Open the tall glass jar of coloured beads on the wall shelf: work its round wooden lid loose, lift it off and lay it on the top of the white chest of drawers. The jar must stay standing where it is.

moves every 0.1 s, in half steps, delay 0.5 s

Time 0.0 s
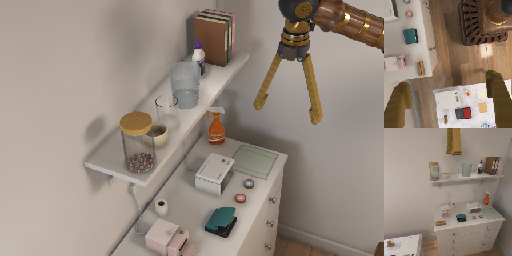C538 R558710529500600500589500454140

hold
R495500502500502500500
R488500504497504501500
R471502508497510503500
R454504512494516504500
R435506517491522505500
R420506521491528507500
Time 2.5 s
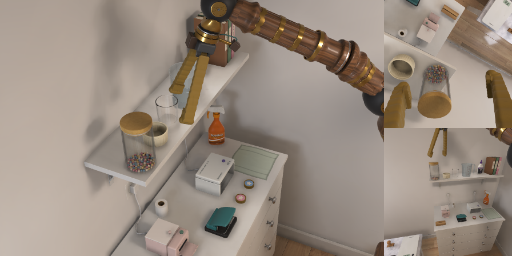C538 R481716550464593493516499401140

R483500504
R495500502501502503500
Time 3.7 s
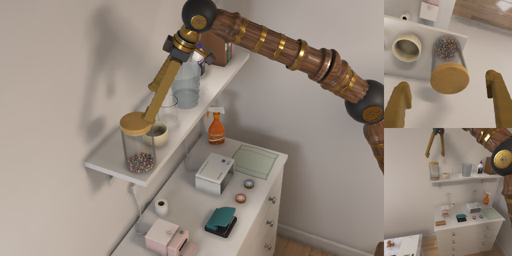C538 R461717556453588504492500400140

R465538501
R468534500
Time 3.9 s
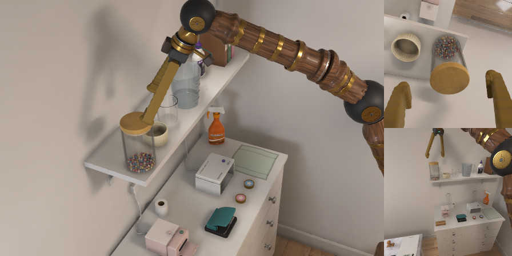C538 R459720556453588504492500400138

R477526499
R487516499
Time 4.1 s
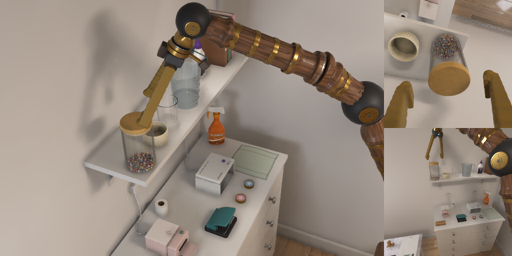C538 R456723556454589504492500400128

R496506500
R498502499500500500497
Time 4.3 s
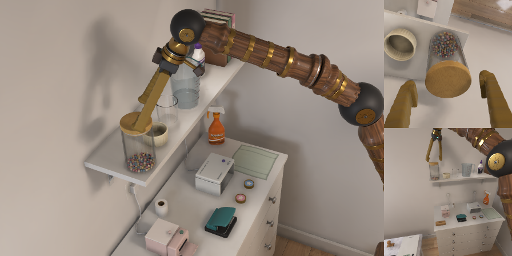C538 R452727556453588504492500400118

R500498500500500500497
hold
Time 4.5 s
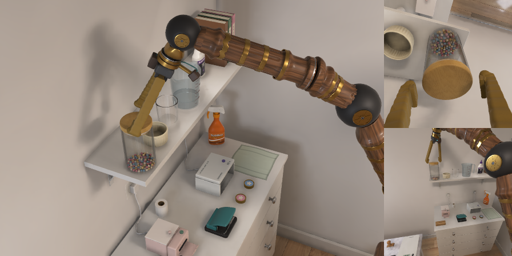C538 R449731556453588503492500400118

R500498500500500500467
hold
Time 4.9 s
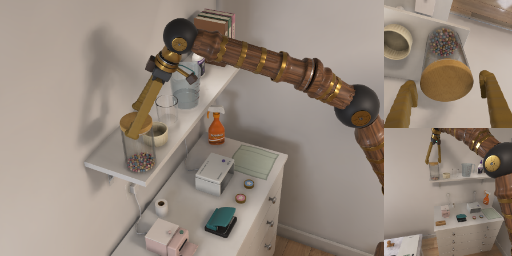C538 R447733556453588503492500400118

hold
hold
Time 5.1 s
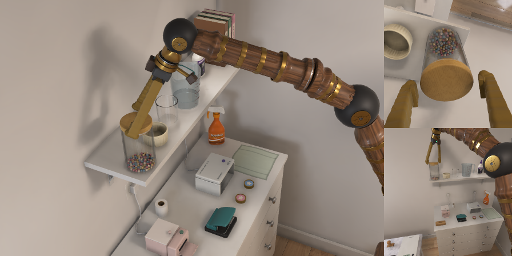C538 R447732556453588503492500400113

hold
hold
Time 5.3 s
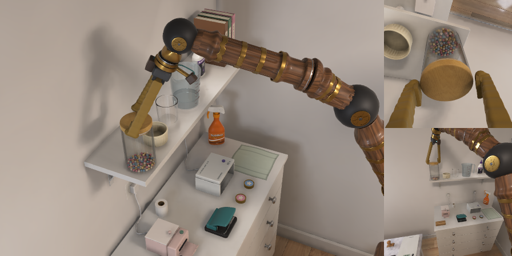C538 R447732556453588504492500400099

hold
hold
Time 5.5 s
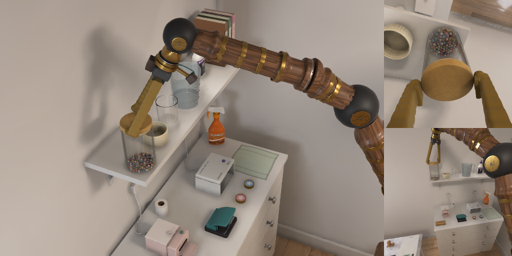C538 R447732556453588504492500400098

R500498500500498500500
R500496500500496500500
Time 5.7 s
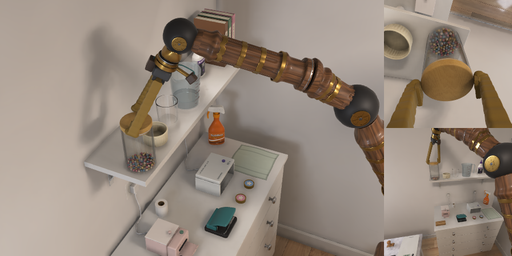C538 R447732556453588504492500400097

R500494500500496500500
R503494499500496500500
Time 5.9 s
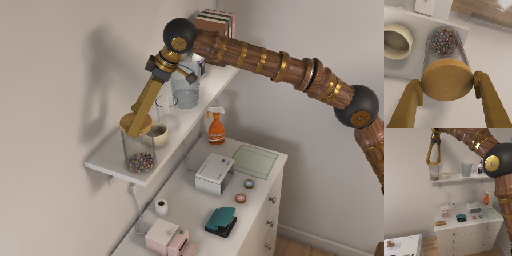C538 R447732556453588504492500400097

R500494500
R500490500500498500500
R500488500500498500500
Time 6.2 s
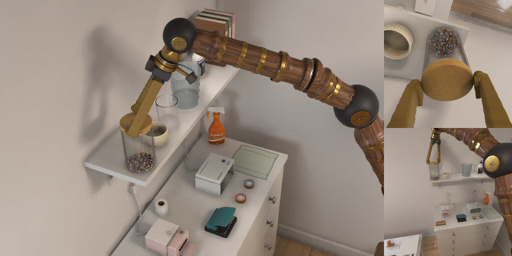C538 R447732556453588503494500400097

R502482501500498500500
R500480500500498500500
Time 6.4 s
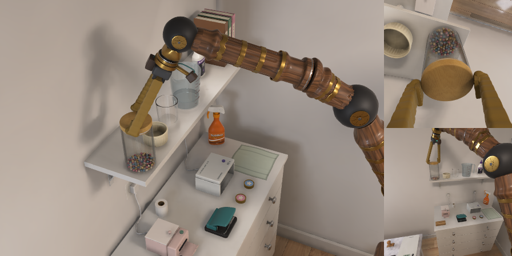C538 R447732556453588502495500400097

R500476500
R500476500
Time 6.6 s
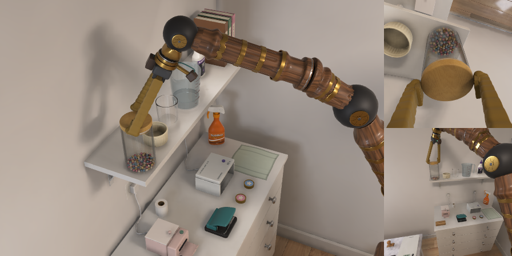C538 R447731556453588502496500400097

R500478500
R500486500
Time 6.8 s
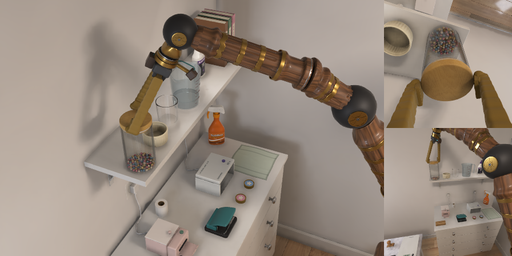C538 R448730556453588502497500400097

R500492500
hold
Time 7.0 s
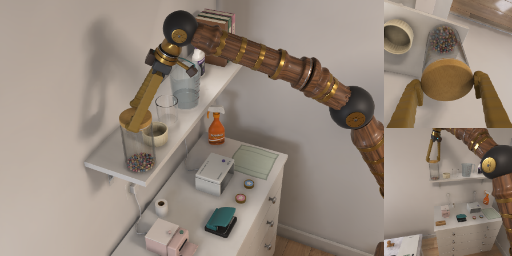C538 R447727556453588501497500400097

hold
R512498498
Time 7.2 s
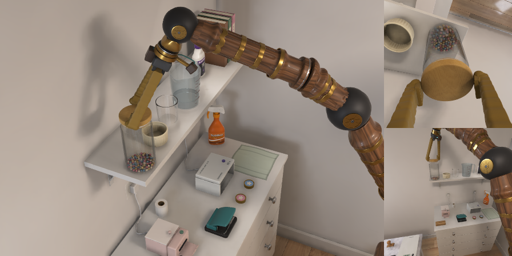C538 R447725556453588501497500400097

R526498495
R547494491
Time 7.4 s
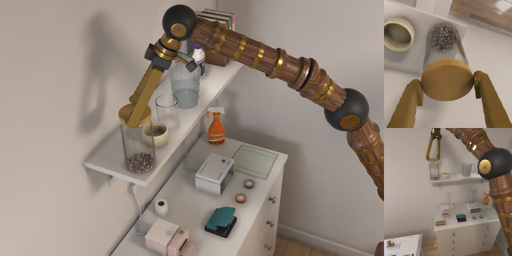C538 R448723556453588501497500400097

R568494487
R591492483
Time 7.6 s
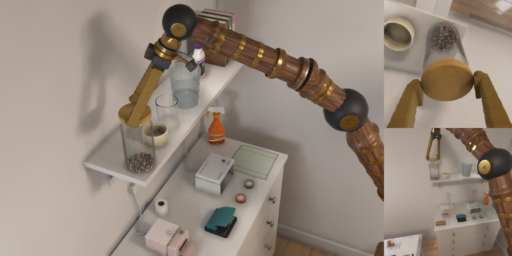C538 R447723556453588501497500400097

R604492482
R611498483
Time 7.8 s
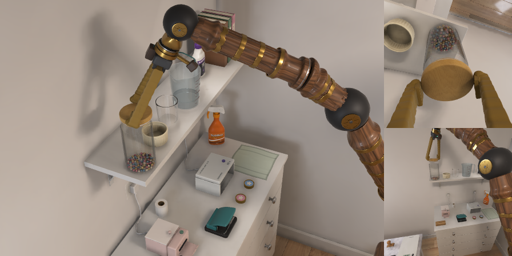C538 R449723555453588501497500400097

R611508487
R608522494
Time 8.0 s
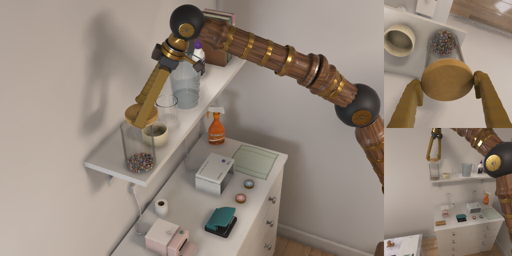C538 R454723554453588501497500400097

R604534499
R596552509
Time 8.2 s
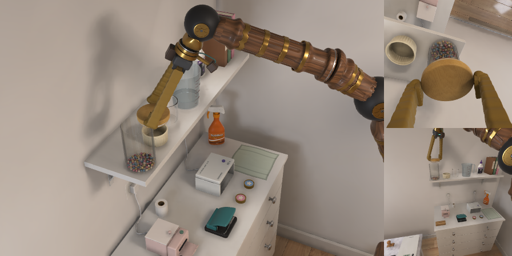C538 R465723552452588501497500400097

R584568517
R566582523
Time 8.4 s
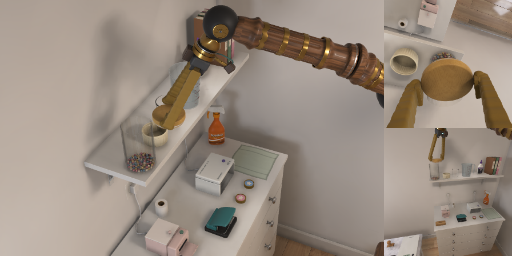C538 R476723551452588501497500400097

R553590528
R540596536
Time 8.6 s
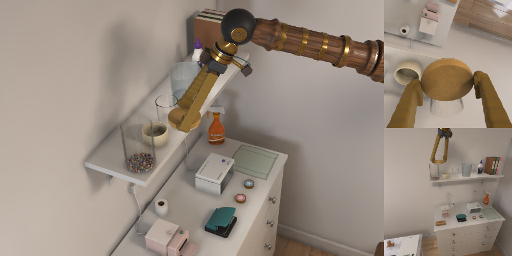C538 R488726550452588501497500400097

R528598537
R518600540
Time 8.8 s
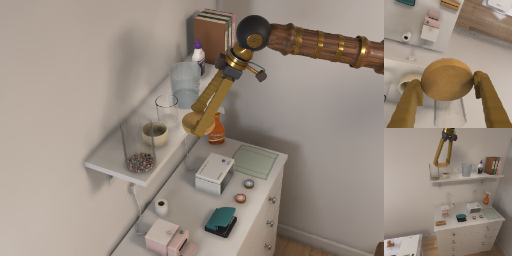C538 R498732552452588501497500400097

R516600541
R516600541
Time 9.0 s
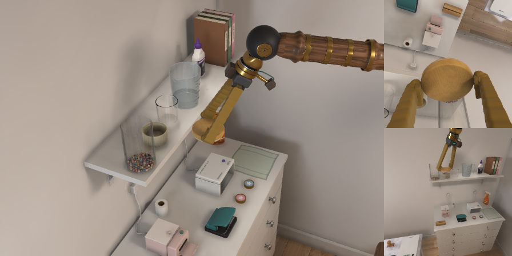C538 R504742554452588501497500400097

R516602541
R514602540
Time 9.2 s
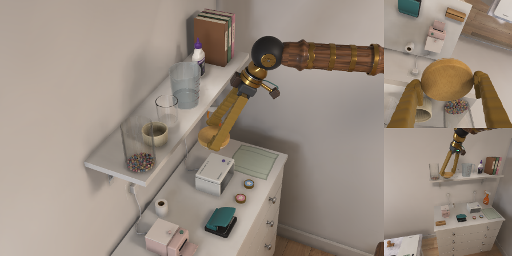C538 R508752558452588501498499400097

R514602540
R514600540
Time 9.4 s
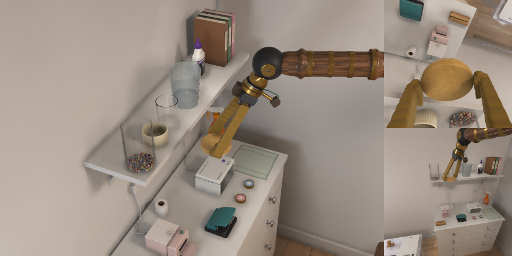C538 R510763562453588501498499400097

R514600540
R513602542
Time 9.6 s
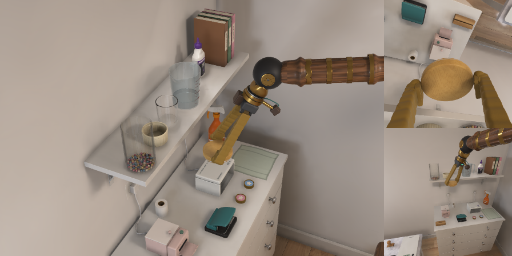C538 R511774567453588500498499400097

R510602543
R506600543
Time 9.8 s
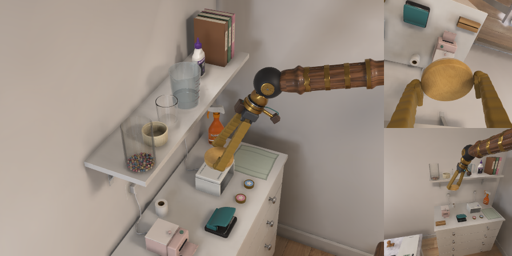C538 R513788572453588501498499400097

R501598546
R491598548
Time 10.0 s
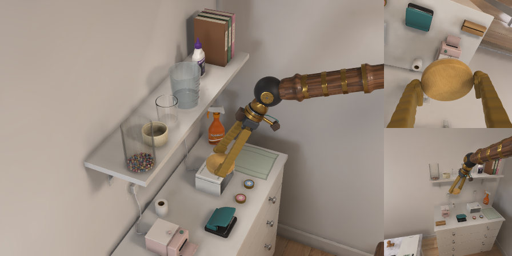C538 R514796575453588500498499400097

R483598552
R474594552
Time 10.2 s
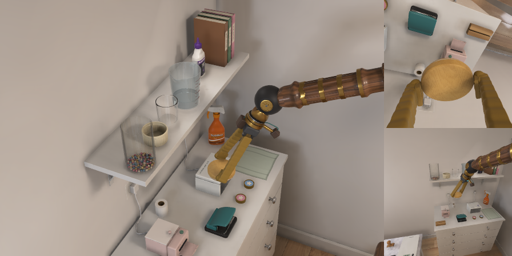C538 R515807580453588500498499400097

R467590554
R458584556502500501500
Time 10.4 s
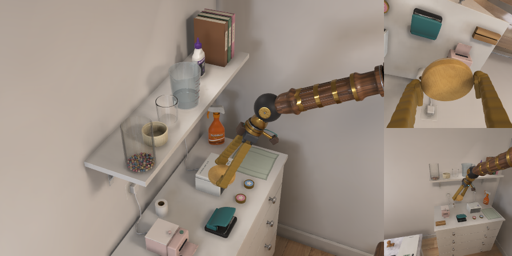C538 R516818585453588500498499400097

R451580558
R442576556
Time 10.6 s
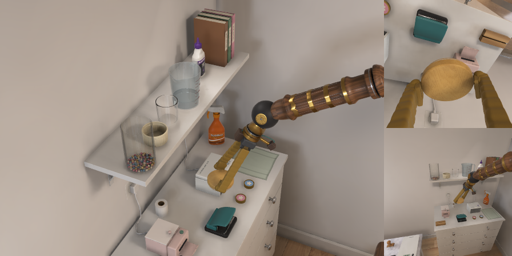C538 R514829590453588500498499400097

R440572558
R438570557
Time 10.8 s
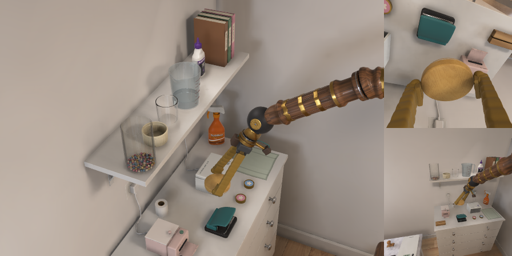C538 R511839595453588500498499400097

R440574551
R447580545
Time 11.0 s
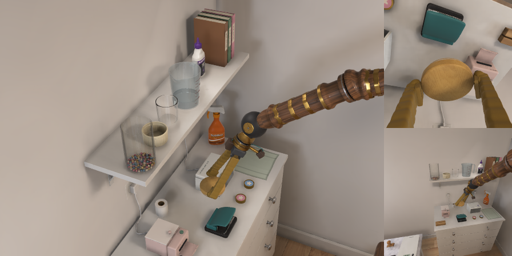C538 R506848602453588500498499400097

R456586538
R469590528
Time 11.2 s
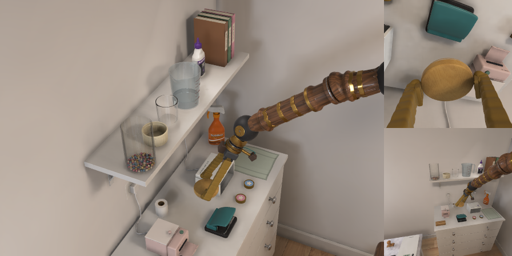C538 R500856608454589500498499400097

R480590518
R490584509
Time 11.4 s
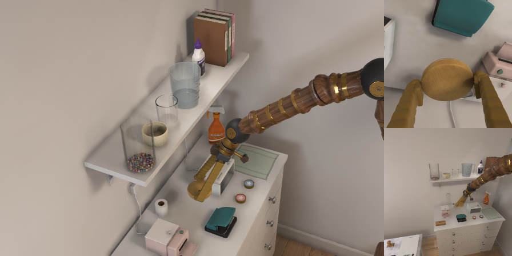C538 R494864614454589500498499400097

R494574504
R497554501
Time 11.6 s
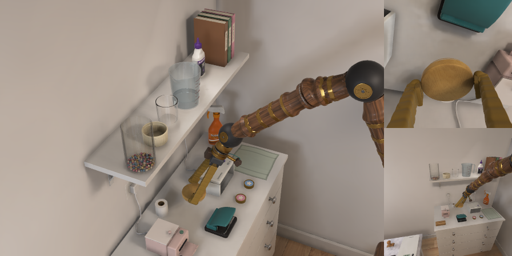C538 R488873618454589500498499400097

R500532500
R503514499
